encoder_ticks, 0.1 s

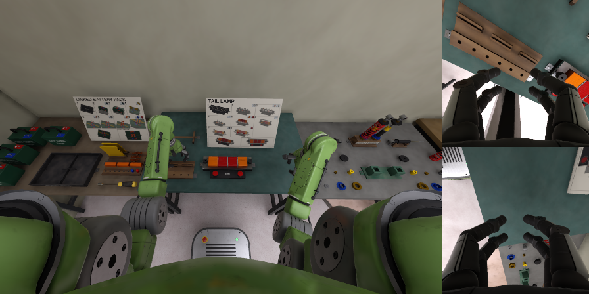R joints 25 -11 33 97 125 141 103, 433 -364 125, 14 -7 -99, 99 -5 14, 28, tips 18 -22 146, 18 22 146, -18 22 147, -18 -22 146. L joints 4 -26 87 39 45 -127 160, 469 222 132, -4 -1 -100, 48 -88 -1, 50, tips 18 33 147, 18 -33 147, -18 -33 146, -18 33 146. Torso joints 832. Base. Head 0 57. Camera 103 0 816, 54 0 -84, 0 -100 0
2336,1926,2418,3147,3472,3656,3219,28,18,-22,146,18,22,146,-18,22,147,-18,-22,146,2091,1748,3043,2488,2564,602,3866,50,18,33,147,18,-33,147,-18,-33,146,-18,33,146,832,0,0,2048,2047,2696

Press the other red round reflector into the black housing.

2336,1927,2418,3147,3472,3655,3219,28,18,-22,146,18,22,146,-18,21,146,-18,-22,146,2096,1753,3036,2486,2556,607,3863,51,19,33,146,18,-33,146,-18,-33,146,-18,32,146,832,0,0,2048,2048,2694
